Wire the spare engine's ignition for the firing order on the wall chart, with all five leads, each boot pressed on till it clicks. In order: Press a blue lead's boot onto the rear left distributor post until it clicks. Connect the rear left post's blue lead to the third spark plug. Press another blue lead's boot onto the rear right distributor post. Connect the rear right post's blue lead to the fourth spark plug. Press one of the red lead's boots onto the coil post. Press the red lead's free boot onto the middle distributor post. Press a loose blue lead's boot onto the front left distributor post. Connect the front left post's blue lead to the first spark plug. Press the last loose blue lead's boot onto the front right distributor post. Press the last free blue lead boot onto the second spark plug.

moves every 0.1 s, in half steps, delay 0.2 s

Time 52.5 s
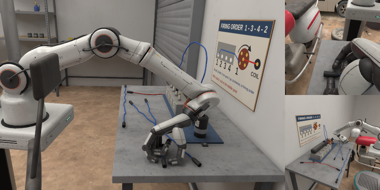C519 R521618405490585448402500518013t525542654i525592656m508562605r486557594l470555585e469519443

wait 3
Rt500501500
Rt500505500i501495500
R497502499
R497504499t500504500i501495500
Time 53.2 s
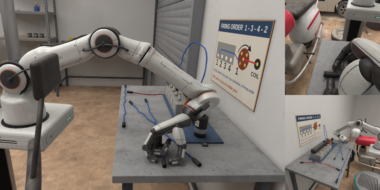C519 R521617405490585448402499518014t525541655i524592656m508562605r486557594l470555585e469519443

Ri500495500
Rt499502500i500495500
Rt499502500i500495500
R498504501t499503500i500496500
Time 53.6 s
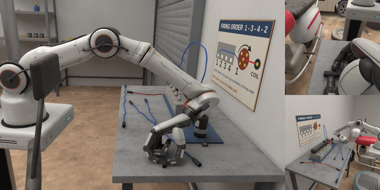C519 R521618405490585448402500518006t525546654i526586656m508562605r486557594l470555585e469519443

Rt499499500i499500500
Rt500507497i501493497m500500498r500500498l500501498
Rt501514494i503486493m500500495r500500496l501500496
Rt501519491i503482490r500500496l501501496
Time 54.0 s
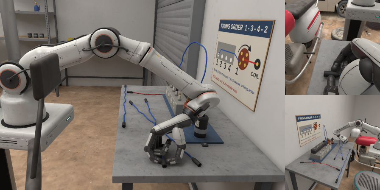C519 R521618405490585448402500518003t525548654i526582656m508562605r486557594l470555585e469519443

Rt501519492i503483491m500500495r500500496l501501496
Rm500500496r500500496l501501496
R496504500m500500496r500500496
Rt501519491m500500496r499501496l500501497
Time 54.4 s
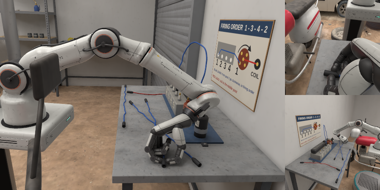C519 R522618405490585448402500518000t526549654i526579655m509562599r486557589l470556580e469519443

Rm500500496r499501496l500501497
Rm500500496r500501496l500501497
Rm500501496r500501497l500501497
hold
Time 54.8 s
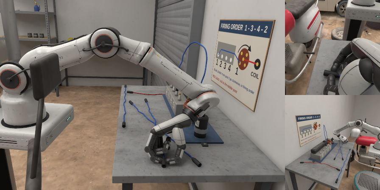C519 R522618405490585448402500518000t526550654i527579655m509562594r486558584l470558576e469519443

Rm500502498r499502498l500501498
hold
R497496499
R497480499r500502499
R501456504505504496500
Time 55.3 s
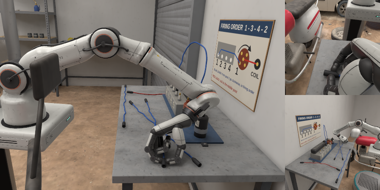C519 R522618405490585448402500518001t526550654i527579655m509564589r486559580l469559572e469519443

R504434511513508488500t501516492i503485492
R510422520519514484500t501518491i503483491
R518416529526520479500
R525420540531522475500t501520490i500482490
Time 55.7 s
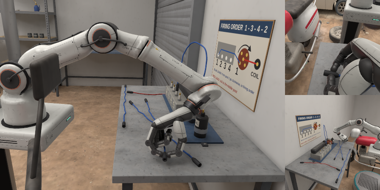C519 R522610407492587452402503521001t526550654i528580656m509564589r486561579l469559572e466513442

R527428547532524472500
R530440553532524472500
R533448556534524471500
R533454556535524473500
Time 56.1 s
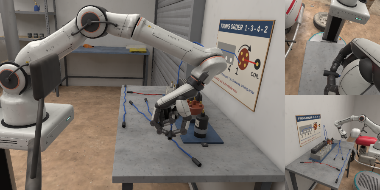C519 R528594416503596471408515538001t525550655i526579655m509564589r486561579l469559572e459501439

R533458556534522471500
R533464560536522471500
R533468560536524471500
R535472561534524471500
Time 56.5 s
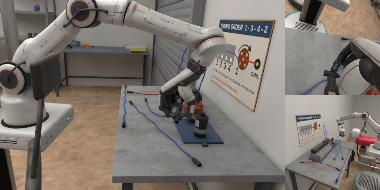C519 R537584430521598492421521557001t525550655i526579656m509564589r486561579l469559572e452493437

R536474563533524470500
R536478563535524469500
R536480563535522469500
R537484565535522469500
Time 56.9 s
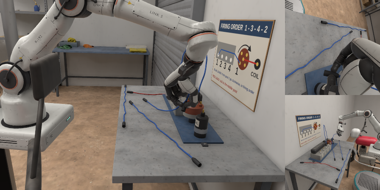C519 R546578444541591509437521575001t525550655i526579656m509564589r486561579l469559572e445486436

R538486567535524469500
R538490569535524469500
R540494568533522470500
R542502567531522470500
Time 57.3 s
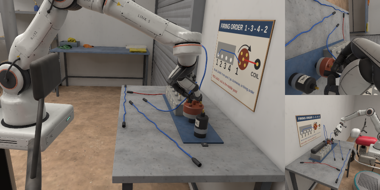C519 R555574460562576521456512589001t525550655i526579656m509564589r486561579l469559572e439481438

R541508565532522472500
R537514554527518476500
R533518540522514478500
R526520528513510484500
